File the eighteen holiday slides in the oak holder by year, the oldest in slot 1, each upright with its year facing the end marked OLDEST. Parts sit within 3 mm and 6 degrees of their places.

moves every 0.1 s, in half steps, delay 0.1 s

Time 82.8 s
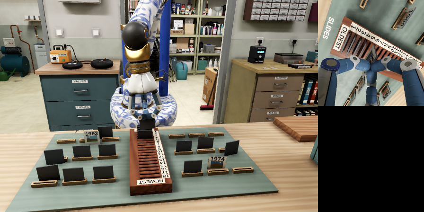C522 R491579407512599495513494401002t500490632i506505632m494505631e499481481

R500524500
R500510500
hold
hold
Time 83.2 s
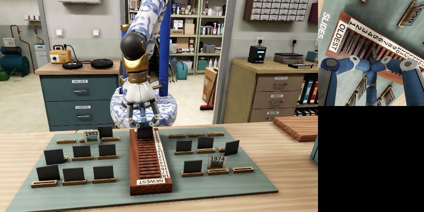C522 R491583407512599495513494401002t500490632i506505632m494505631e500482480

hold
R498506500501500496500i493494494
R498514502503500494500
R494520501
R494520501
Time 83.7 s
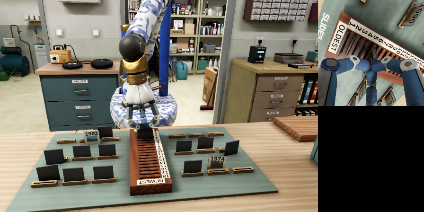C522 R491585407514599497512495401002t500490632i506505632m494505631e500483477

R498518500499500508500
R506512501498502514500
R510508501498500516500i492494494
R508504501498500514500
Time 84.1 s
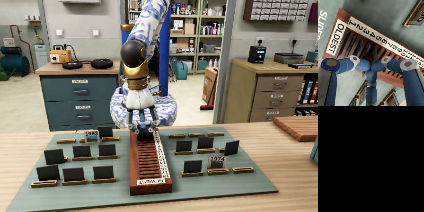C522 R491589407508600496512495401001t500490632i506505632m494505631e504484478

hold
R502500500500500504500
hold
R500500500500500500500
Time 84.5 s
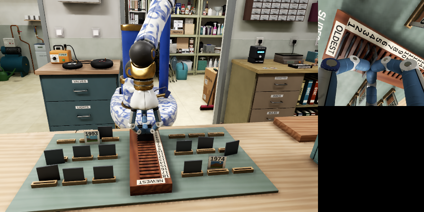C522 R491589407502600495513495401001t500490632i506505632m494505631e506484478

Rt500505497i494496495m506496496
Rt500502499i498498499m502499499
R500498500t500499500i501500500m499500500
R500496500t500498500i501501500m499501500
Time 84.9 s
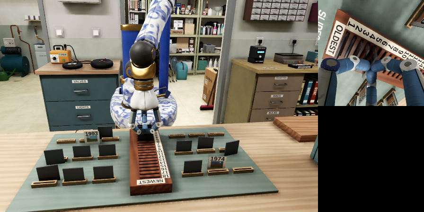C522 R491589407503600495513495401002t500489633i507505633m493505632e505484478

R500496500i502501499m498501499
R500494500t500498499i502501499
R500494500t500494500i507504500m494503500
R500490498t500490500i510505500m490505501
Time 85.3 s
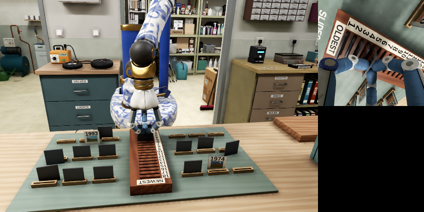C522 R491588407503600495513495401007t500487632i509506632m492506631e505484479

R495488495t500493500m491504501e504502500
R477488479
R456490457
R435494433498500502500
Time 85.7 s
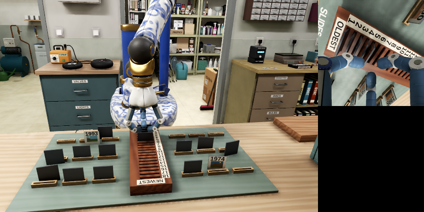C522 R488586404503600495513495401025t500479632i518511632m483510632e505485475

R419496419
R410498412
R408500409e474550406
R408500409498498502500
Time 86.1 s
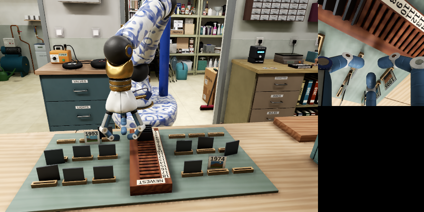C522 R471585387502600495513495401026t500479632i518511632m482511632e501494456

R410500410496498502500
R415506416496500502500
R426514427
R451516450
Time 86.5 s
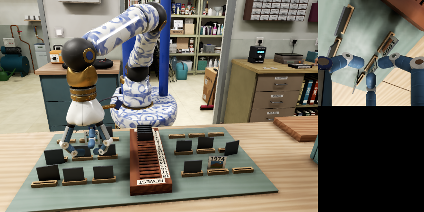C522 R453587369501600495514495401026t500479632i518511632m482511632e490506439

R474512473
R491506491
hold
hold
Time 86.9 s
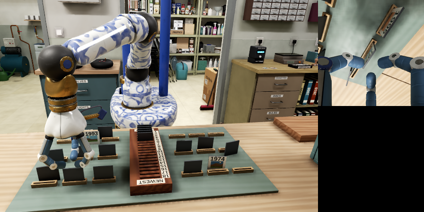C522 R448589363501600495514495401026t500479632i518511632m482511632e487510436

hold
R502502500t500505500i496497500m504498500
R502508500
R500516500t500505500m504498500
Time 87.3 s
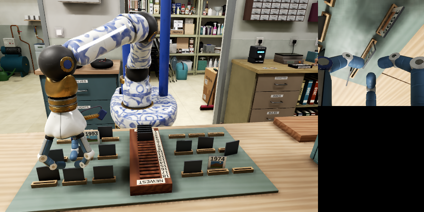C522 R448589363501600494514494401023t500481632i517510632m483510632e487510436

R500522500t500504500i496498500m504497500
R500522502i496498500m504497500
R500516500t500503500i496498500m504497500
R500508500t500504500i496498500m504498500
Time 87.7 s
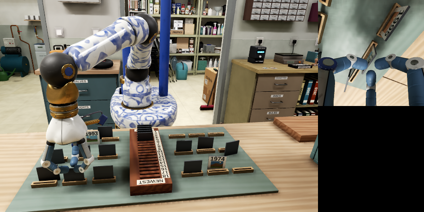C522 R448594363501600494514494401012t500486632i512507632m488507632e487511435

Rt500504500i496498500m504498500e508506497
Rt500504500i496498500m504498500
Rt500499500i496497500m499500500
R500496500i496497500m499500500
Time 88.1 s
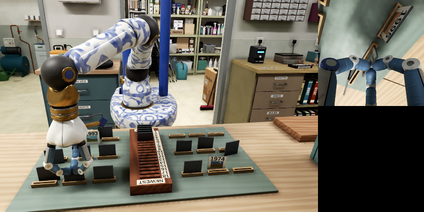C522 R448594363501600494514494401005t500489633i509506633m491505633e488511435

R500494500i495497500
R500490500t500503499i498499498m503498498
R500486500t500506497i496497495m507496496
R500482500t500509495i493496492m510495493
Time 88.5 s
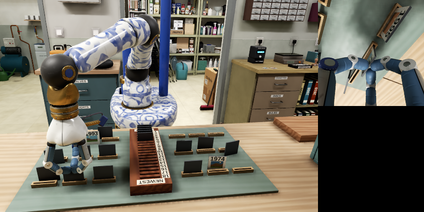C522 R448593363501600494514494401004t500488633i506504633m491505632e488511436

R500474500i493495493m508495494
R502454502
R507434507i493494494m508495494
R525428523500498498500
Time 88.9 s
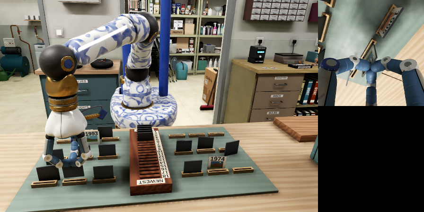C522 R449585364501600494514494401002t500489632i506505632m493505631e488507438

R544438543
R566462562501500496500
R582486574503500492500i492494494e545448573
R587498580503500492500e544450579
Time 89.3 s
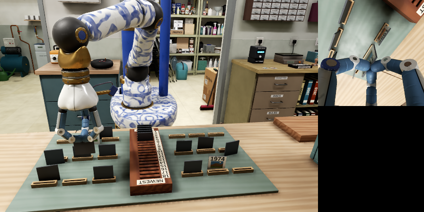C522 R460574374503600494514493401001t500489632i506505632m494505631e495496451

R589502584503500492500e535452584
R591510583503500492500
R589520582503500494500
R582532574503500494500
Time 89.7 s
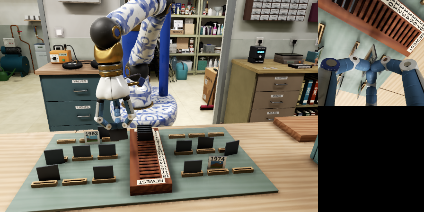C522 R478575391508599494513493401001t500489632i506505632m494505631e500486469

R571542566501500494500
R548536542501500496500
R525520523
R509508507
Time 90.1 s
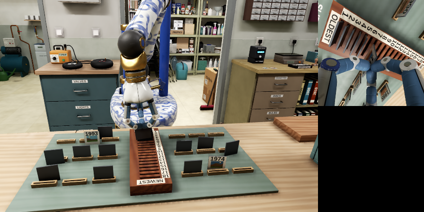C522 R491583403511599495513493401001t500489632i506505632m494505631e500483477

R502502502
hold
hold
R500506500498502500500
R498512502498502502500
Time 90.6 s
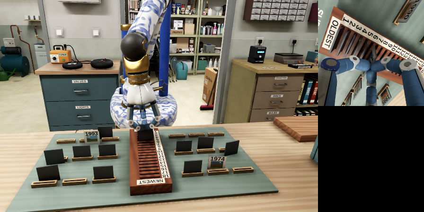C522 R491583403512599495513493401001t500489632i506505632m494505631e500483477

R496518502
R494520501e513508490
R498518500499500508500
R506512499498500514500
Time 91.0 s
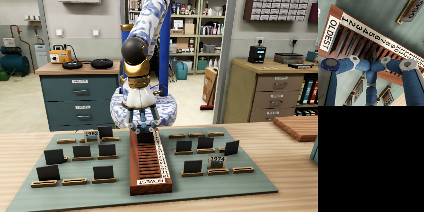C522 R491587404510599494512493401001t500489632i506505632m494505631e503484476

R510508501496500517500
R508506501498500514500
R504504501499500508500
hold
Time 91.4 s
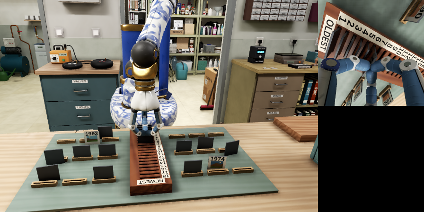C522 R492589404499600492513492401001t500489632i506505632m494505631e508485478

hold
R500498500
Rt500505497i494496495m505496496
Rt500502499i498498499m502499499
R500498500t500499500i501500500m499500500
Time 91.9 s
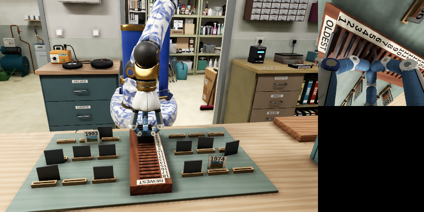C522 R492589404499600492513492401001t500489632i506505632m494505631e508485478

R500496500t500498500i501501500m499501500
R500496500t500498500i502501500m498501500
R500496500t500498499i502501499
R500494500t500494500i506503500m495503500
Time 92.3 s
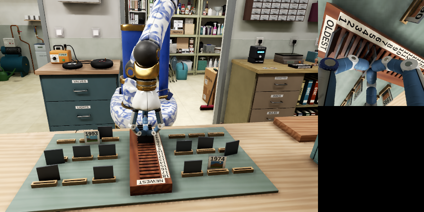C522 R492588404499600492513492401006t500487633i508506633m492506632e507485478

R504490498500494502500t500491500i510505500m491505500
R509488495500482502500t500493500m491504500
R525488489502458504500m493503501
R540488481504434503500t500499500i503501500
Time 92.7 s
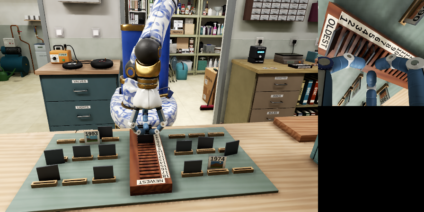C522 R494586403499600492523493403023t500479632i516510633m484510632e507485478

R553492475505412505500
R559498472505400505500e507512477
R561500472504398503500e511514472
R561500472504398503500e508516471
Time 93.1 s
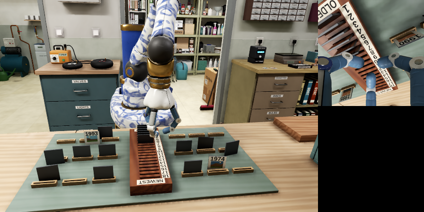C522 R505585398498600496577499437026t500478632i518510633m482511633e508487473

R561498472504396503500e504516469
R561498472506396501500e504518467
R561498470506396499500e506520465
R561500470504396500500e506522465
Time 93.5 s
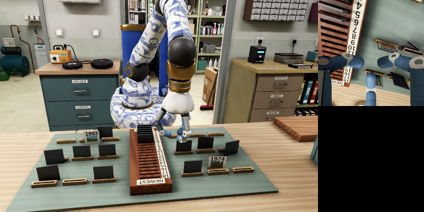C522 R518585392498600500600502508026t500478632i518510633m482511633e509491466

R561500472504396498500e506524465
R561498472506396497500e505528463
R561500472506398497500e507532461
R559502472503398496500e507534461
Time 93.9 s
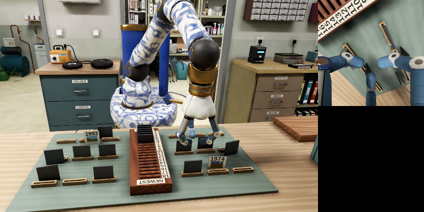C522 R532585387498600503566499575026t500478632i518510633m482511633e511497458

R555508475503406494500
R548516478503420496500
R533516486501446496500
R517512492501472496500
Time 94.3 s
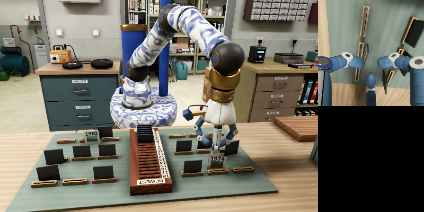C522 R543588382498600506509494599026t500478632i518510633m482511633e512505451

R506506497500488498500
hold
hold
hold
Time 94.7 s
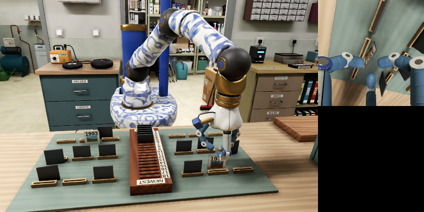C522 R544589381499600506500494600026t500478632i518510633m482511633e512506450

hold
R498504502t500504500i498499500m502499500
R498510502t500506500i496498500m504497500
R500516500502500498500
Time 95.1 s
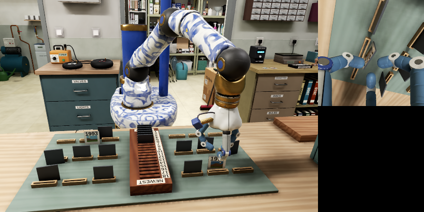C522 R544590381499600506500494600022t500481633i517510633m483510633e512505450

R500522500t500504500i496498500m504497500
R500520500t500504500i496497500m505498500
R500516502i496497500m505498500
Rt500504500i496497500m505498500
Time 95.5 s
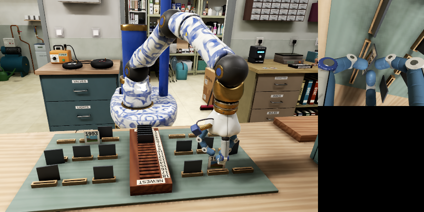C522 R544594381500600507500493600011t500487633i512507633m488507633e512507449

Rt500504500i495498500m505497500
R500500500t500504500i495498500m504497500
Rt500499500i499500500m505497500
R500496500m505497499
